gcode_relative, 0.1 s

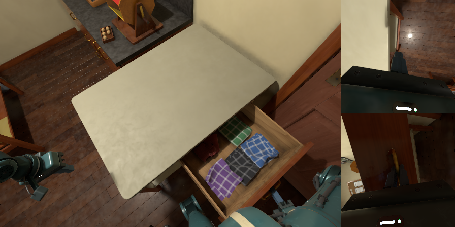R 11 -476 712, 82 -33 -46, -50 -4 -87, 10. L 490 124 956, 0 -17 -99, 10 98 -17, 0. Base. Camera 209 -175 1505, 41 -17 -90, -56 -83 -9

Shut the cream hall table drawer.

T1 G91 G1 X3.3 Y0.0 Z0.0 A0.0 B0.0 C0.0 S0.0
